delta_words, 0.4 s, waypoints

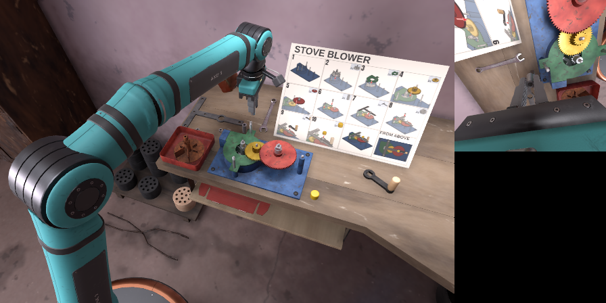R 33 655 711, 0 100 0, -38 0 -93, 15. Camera 1583, -6 77 63, 100 7 0

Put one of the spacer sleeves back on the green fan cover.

R left 9 up 14 near 39 tipaway 0 close 6
